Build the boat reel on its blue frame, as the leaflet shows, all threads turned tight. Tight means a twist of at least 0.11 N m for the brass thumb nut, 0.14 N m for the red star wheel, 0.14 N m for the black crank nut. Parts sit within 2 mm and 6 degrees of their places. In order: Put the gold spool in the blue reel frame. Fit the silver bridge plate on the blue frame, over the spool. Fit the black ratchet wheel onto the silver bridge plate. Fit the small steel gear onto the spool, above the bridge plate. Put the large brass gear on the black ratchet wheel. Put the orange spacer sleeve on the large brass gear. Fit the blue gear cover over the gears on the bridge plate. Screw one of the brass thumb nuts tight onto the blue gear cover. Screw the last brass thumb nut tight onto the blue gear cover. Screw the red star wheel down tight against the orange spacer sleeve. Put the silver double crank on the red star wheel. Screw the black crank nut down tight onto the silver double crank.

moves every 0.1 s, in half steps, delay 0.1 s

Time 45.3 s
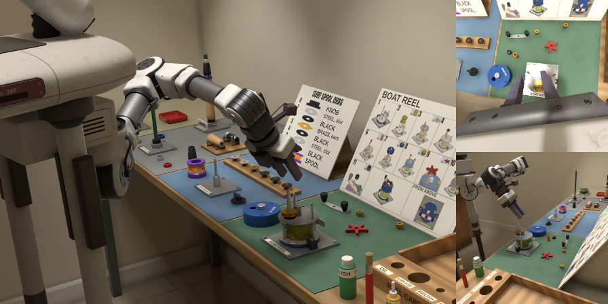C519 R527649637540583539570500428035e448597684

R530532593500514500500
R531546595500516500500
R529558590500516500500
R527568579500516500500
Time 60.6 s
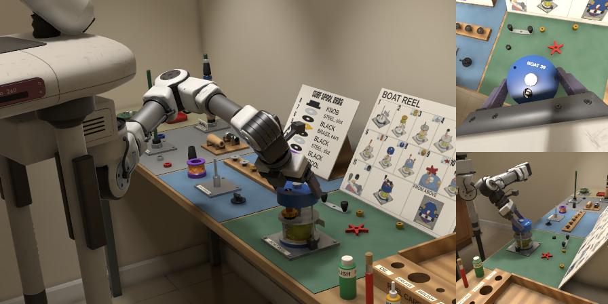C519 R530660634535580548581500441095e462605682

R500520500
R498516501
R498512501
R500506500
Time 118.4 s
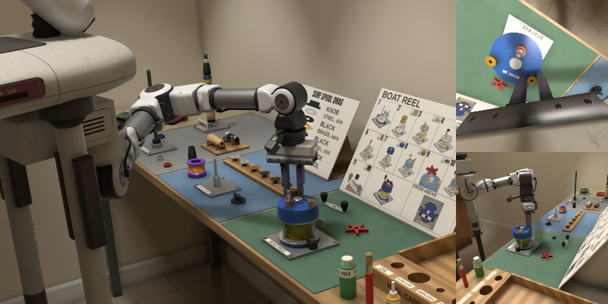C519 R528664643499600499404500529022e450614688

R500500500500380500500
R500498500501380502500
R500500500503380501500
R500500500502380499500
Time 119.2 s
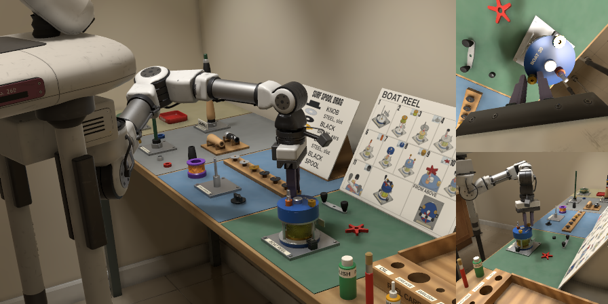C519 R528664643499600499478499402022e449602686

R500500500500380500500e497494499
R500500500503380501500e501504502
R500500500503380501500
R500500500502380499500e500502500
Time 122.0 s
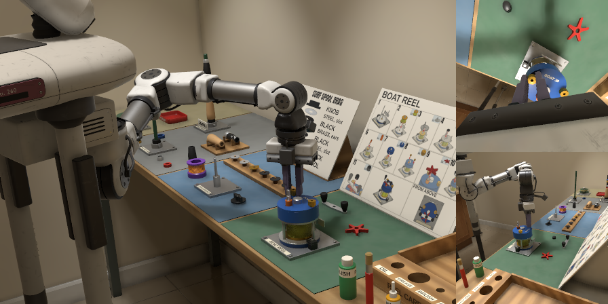C519 R528663643500600499582500443016e449606687

R500500500498620501500
R500500500497620499500e504532505
R500500500497620499500
R500500500497620499500
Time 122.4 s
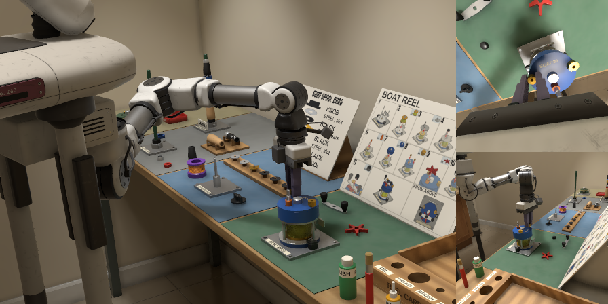C519 R528663643499600499513499401016e450612688

R500500500498620501500
R500500500498620501500e507528502
R500500500498620501500
R500500500497620499500
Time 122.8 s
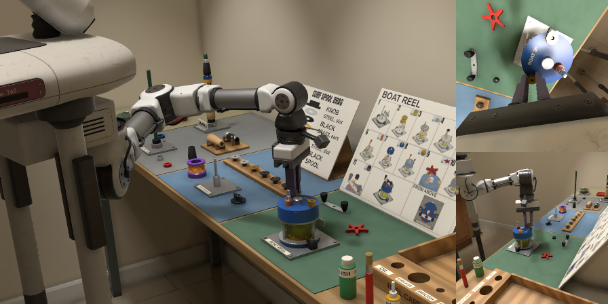C519 R528663643499600499445499417016e451615688

R500500500497620499500
R500500500498620501500e500496500
R501500502500620500500e501484497
R501500502498620501500
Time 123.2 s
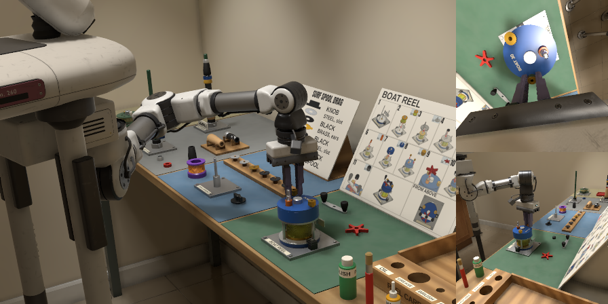C519 R528663643499600499401499484016e451619688

R501500502498620501500
R501500502500620500500
R501500502499620498500e499486498
R501500502499622498500
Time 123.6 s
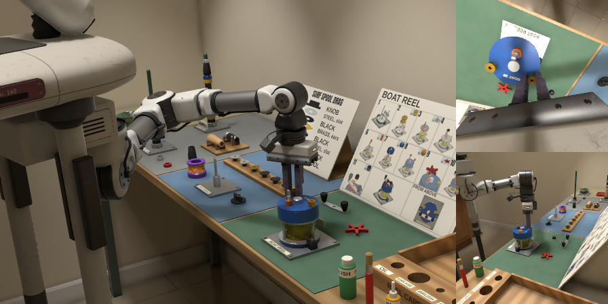C519 R528664643499600499421500561016e452619688

R501500502499620498500
R501500502500620500500
R500500500500620500500
R500500500498596501500
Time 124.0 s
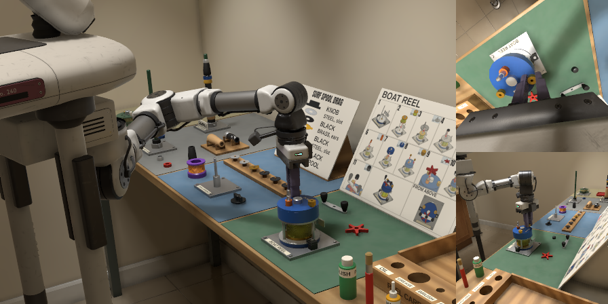C519 R528664643499600499491501600016e451619688

R500500500498552501500
hold
hold
hold
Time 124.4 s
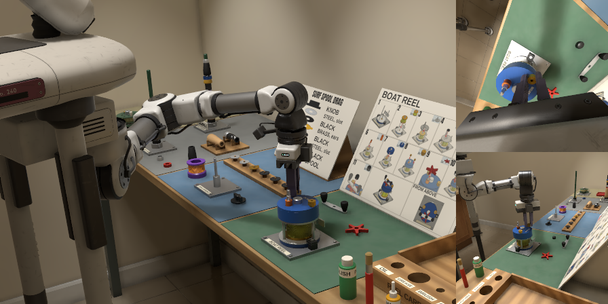C519 R528664643499600499534501594016e452620688

R500500500500500500510
R500500500500500500506
hold
hold
R500500500500476500500
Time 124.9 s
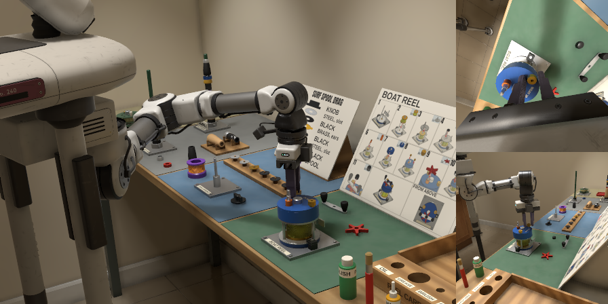C519 R528664643499600499534501594023e452620688

R500500500500432500500
R500500500500396500500
R500500500502382499500
R500500500502382499500
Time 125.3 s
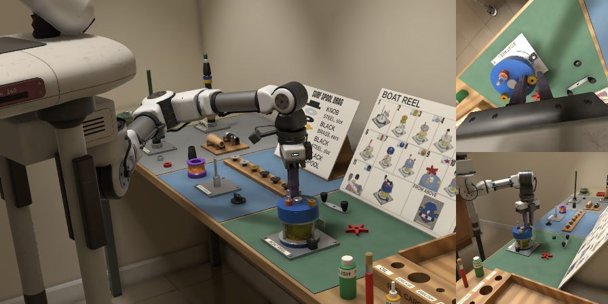C519 R528664643499600499476501597022e451618688

R500500500500382500500
R500500500500380500500
R500500500500380500500
R500500500501380502500
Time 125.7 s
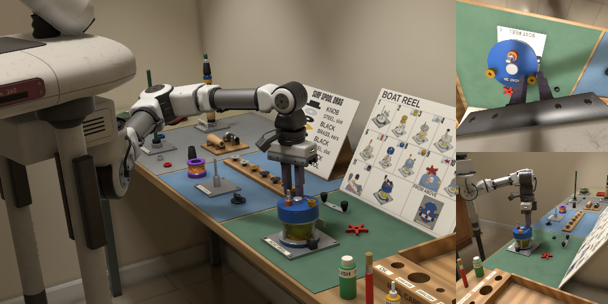C519 R528664643499600499418500557022e450615688

R501500502501380502500
R500500500500380500500
R500500500502382499500
R500500500502382499500
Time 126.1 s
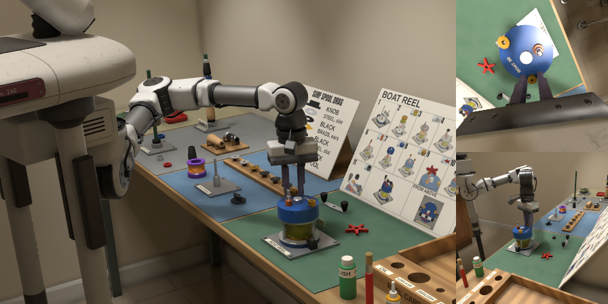C519 R528664643499600498402499479022e450609687

R500498500500382500500
R501500502500380500500
R500500500500380500500
R500500500501380502500
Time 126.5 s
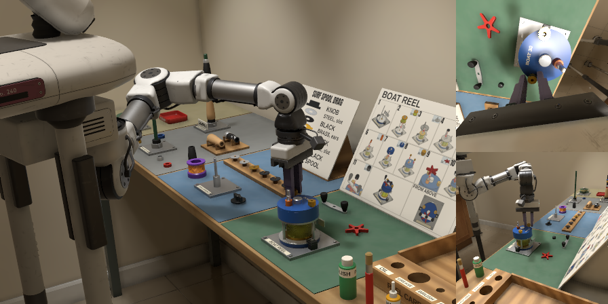C519 R528664643499600498448498415022e449604686

R500500500501380502500
R500498500502382499500e499494498
R500498500502382499500
R500500500500380500500e499504503
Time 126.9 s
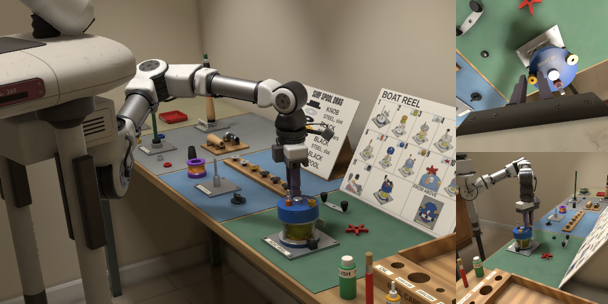C519 R528663643500600499526499404022e448598684

R501500502500380500500e501506502
R500500500501380502500
R500500500503382501500e503506501
R500500500503382501500e502500499
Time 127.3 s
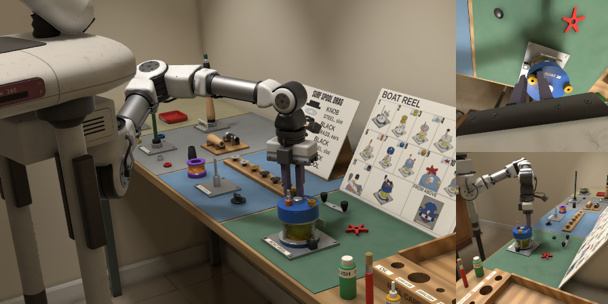C519 R528663643499600499593500463022e448599685

R500502500500380500500
R500500500500380500500e497472491
R498498501502380499500e499496498
R499500498500406500500
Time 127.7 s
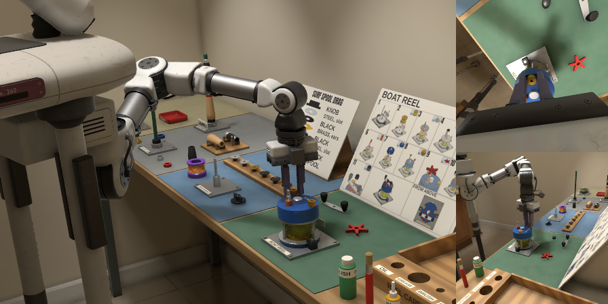C519 R528663643500600499590501543022e448597684

R500500500500448500500
hold
hold
R500500500500502500478
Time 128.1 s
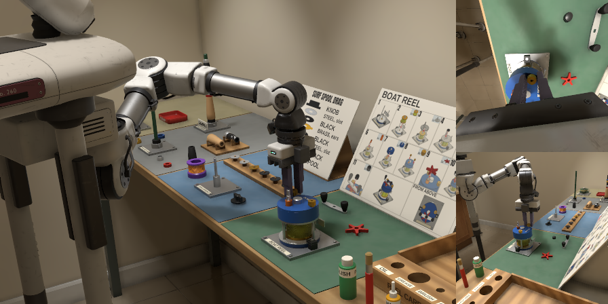C519 R528663643500600499578501562022e448597684

hold
hold
hold
hold
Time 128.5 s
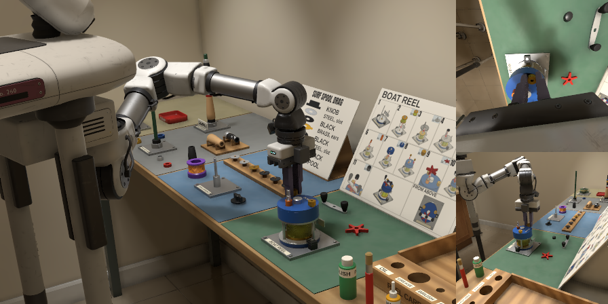C519 R528663643500600499579501562016e448597684

hold
R500500500500524500500e502516506
R500500500500568500500
R500500500500602500500
R500500500498616501500
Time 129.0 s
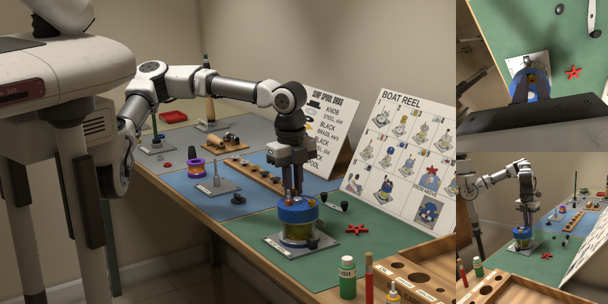C519 R528663643500600499593501537016e448599685

R500500500498618501500
R500500500498620501500
R500502500498620501500e503538509
R500502500498620501500
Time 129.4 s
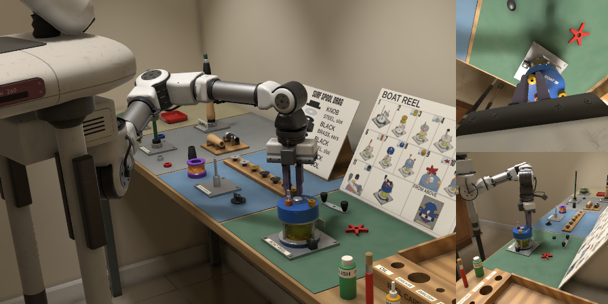C519 R528663643500600499591500458016e449605686

R500502500498620501500
R500502500498620501500
R498502501497618499500
R498502501497618499500e503528503
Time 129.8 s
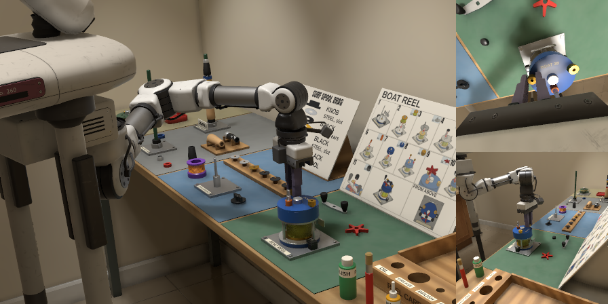C519 R528663643499600499531499405016e450611687

R498502501498620501500
R498502501500620500500
R498502501498618501500
R498502501498618501500e501530504
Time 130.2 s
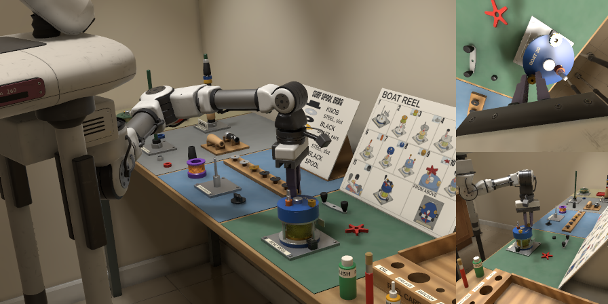C519 R528663643500600499452499412016e451616688

R498502501498620501500
R499502503498620501500e498500501
R499502503498620501500e496482500
R499502503500620500500
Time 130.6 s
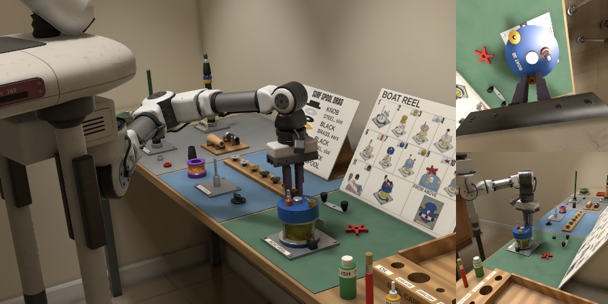C519 R528664643500600498401499485016e451618688

R499502503500620500500
R499502503500618500500
R501502502500618500500e499488498
R501502502500620500500
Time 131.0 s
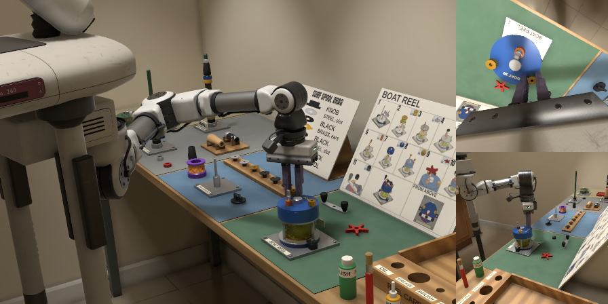C519 R528664643499600499422500562016e451619688

R501502502500620500500
R501502502498620501500
R501502502498618501500
R503502501497618499500
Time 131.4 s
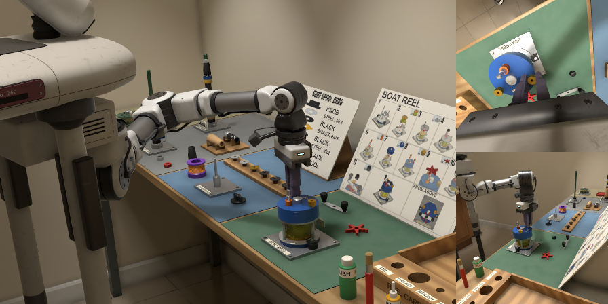C519 R528664643499600499492501600016e452620688

R503502501499594498500
R503502501499552498500
hold
hold
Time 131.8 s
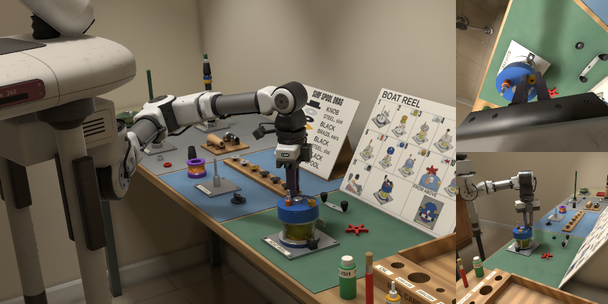C519 R528664643499600499534501594016e452622688

hold
R502502499500500500510
R502502499500500500506
hold
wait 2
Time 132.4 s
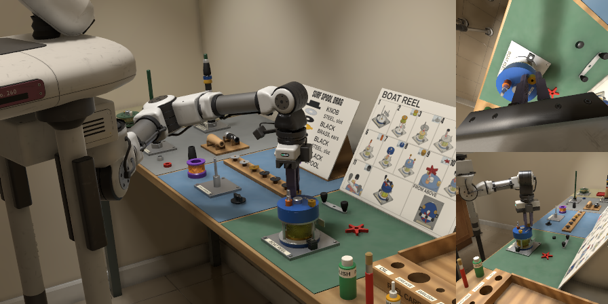C519 R528664643499600499535501594016e452622688

R500500500
R500498500500474500500
R500500500500432500500
R500500500500396500500
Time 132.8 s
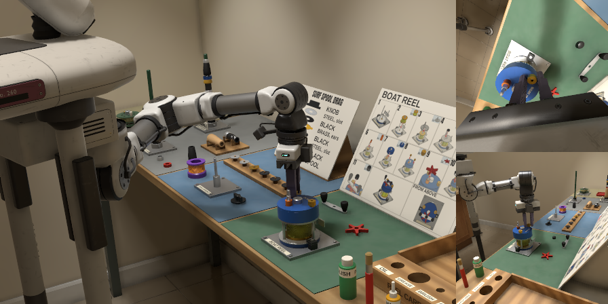C519 R528664643499600499530501595022e452621688

R500500500502384499500
R500498500502382499500
R500500500500382500500
R500500500500382500500
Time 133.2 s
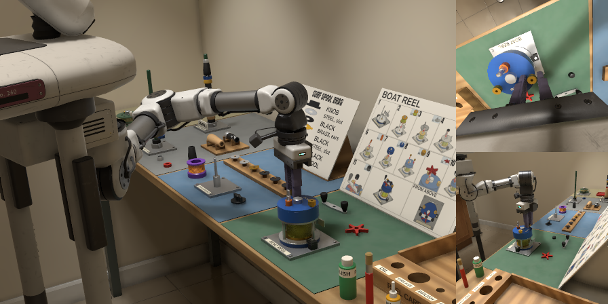C519 R528664643499600499449500586022e451617688

R498500501501382502500
R500500500500382500500
R501500502500382500500
R500500500500382500500
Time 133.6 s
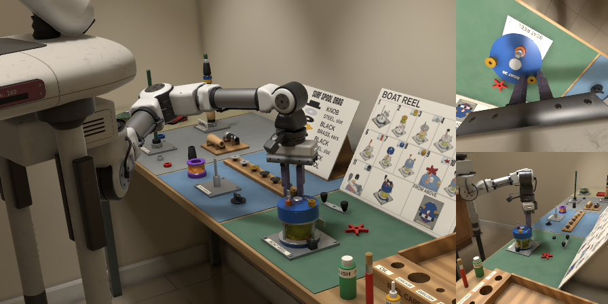C519 R528664643499600499402500522022e450612688

R500500500501382502500
R500500500503382501500
R500500500502382499500
R500498500502382499500
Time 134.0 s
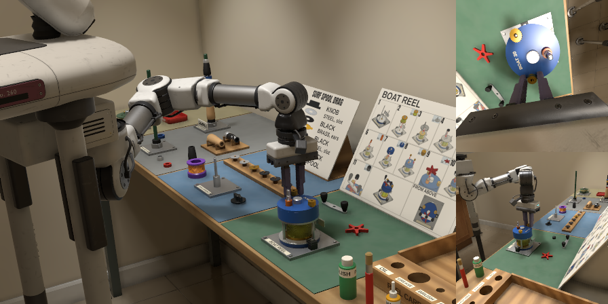C519 R528664643499600499412498453022e450608687

R498500501500380500500
R500500500500380500500
R500500500500382500500
R500500500500382500500
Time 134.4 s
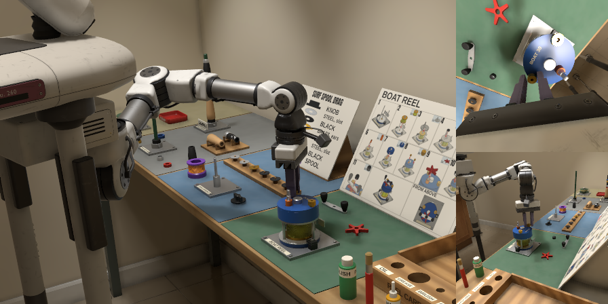C519 R528664643499600499474498403022e448602685

R500500500502382499500e500496500
R500500500503382501500e501506504
R500500500500382500500
R501500502500382500500e500502500
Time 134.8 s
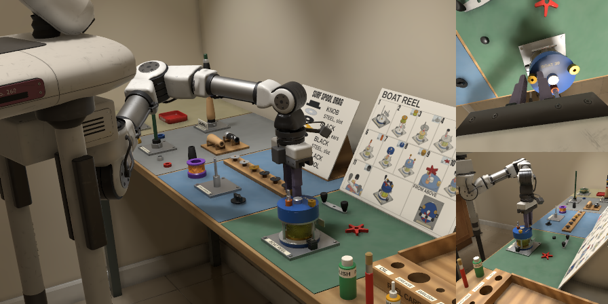C519 R528664643500600499560499420022e448599685

R498498501500382500500e500502500
R500500500501382502500e503504501
R500500500501382502500e503504501
R500500500503382501500
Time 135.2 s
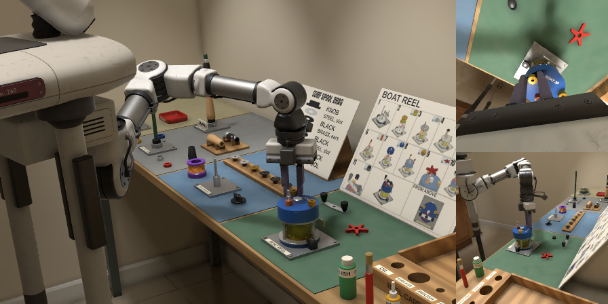C519 R528664643499600499599500488022e448599685

R500500500502382499500
R500498500502406499500
R500500500500448500500
R500500500
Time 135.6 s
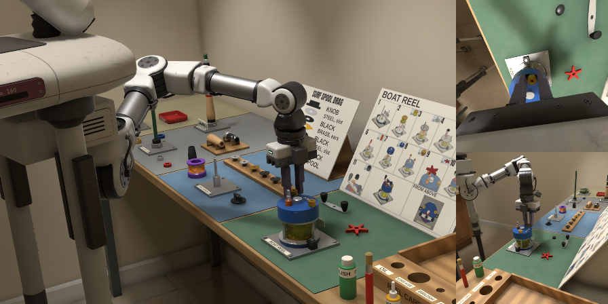C519 R528664643500600499585501552022e448595683

hold
R500500500500502500478
R500500500
hold
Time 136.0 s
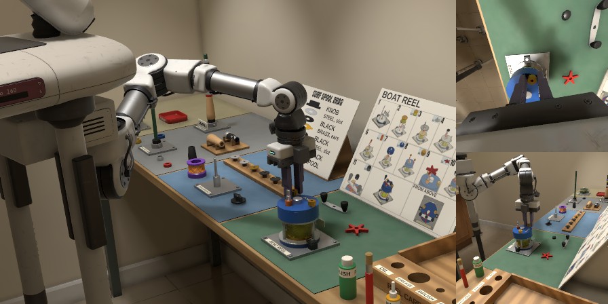C519 R528664643499600499582501558022e448594683

hold
hold
hold
R500500500500524500500
R500500500500566500500e502528510
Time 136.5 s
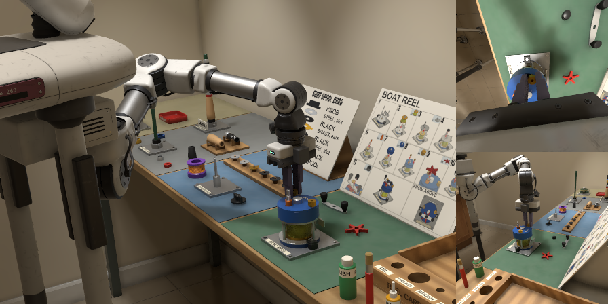C519 R528664643499600499582501558016e448595683

R500500500498602501500
R500500500498616501500
R499500498497618499500
R499500498497618499500
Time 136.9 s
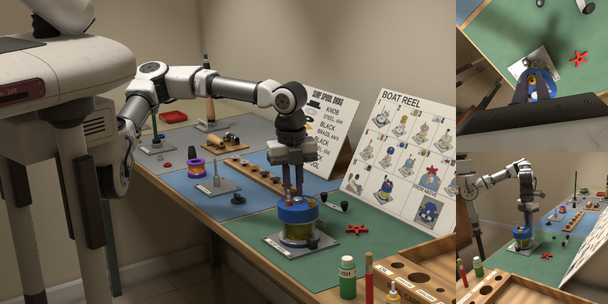C519 R528664643499600499600501503016e449600685

R497502499498618501500
R497502499498618501500
R497502499498618501500e505534507
R497502499498620501500
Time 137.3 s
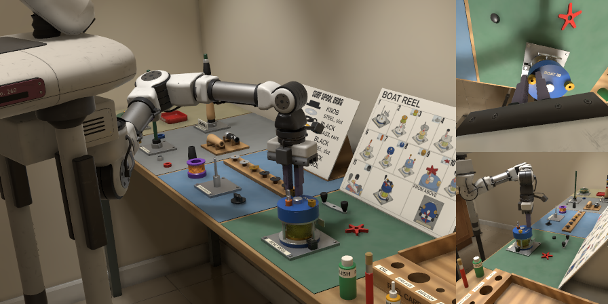C519 R528664643500600499571499430016e449606687

R496502500498618501500
R496502500498618501500
R496502501498618501500e500532506
R496502501498618501500
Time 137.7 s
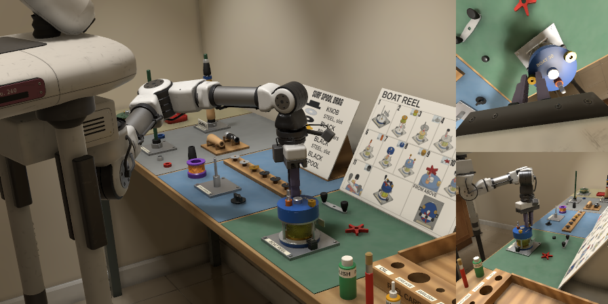C519 R528664643500600499498499400016e450612687

R496502501498618501500
R496502501498618501500
R497502503498618501500
R497502503500618500500
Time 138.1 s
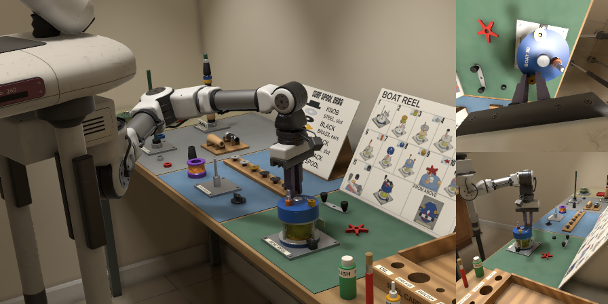C519 R528664643500600498420499440016e451618688

R497502503500618500500
R497502503500618500500e499488498
R498502505500618500500
R500502504500618500500
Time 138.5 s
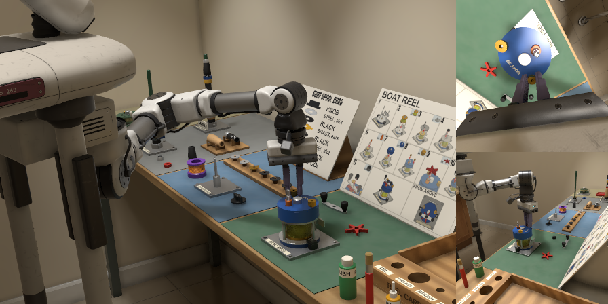C519 R528664642500600498401500517016e451618688

R500502504500618500500
R500502504500618500500e498494501
R501502504500618500500e497482499
R501502504500618500500
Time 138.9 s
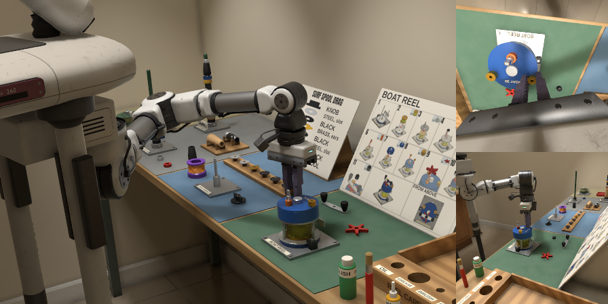C519 R528664643499600498437501577016e451619688

R501502504499618498500
R501502502499618498500
R501502502499594498500
R503502501500552500500
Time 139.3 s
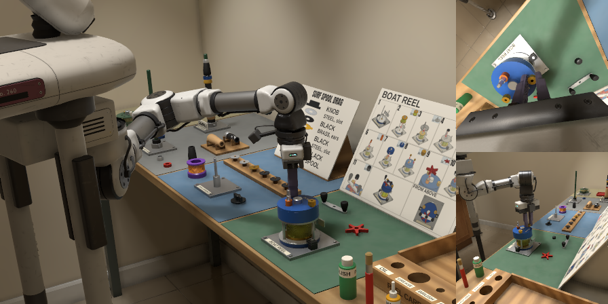C519 R528664643499600499512501599016e451619688

hold
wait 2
R502502499500498500510
R502502499500498500506
hold
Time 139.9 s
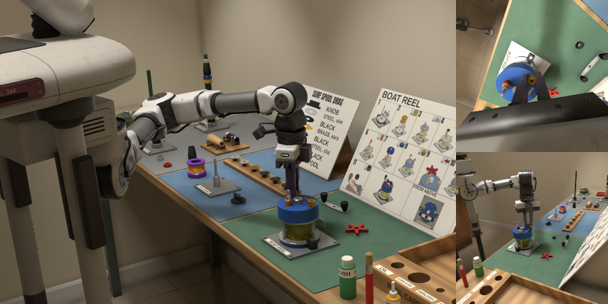C519 R528664643499600499535501594016e452620688

hold
hold
R500500500
R498498501500476500500
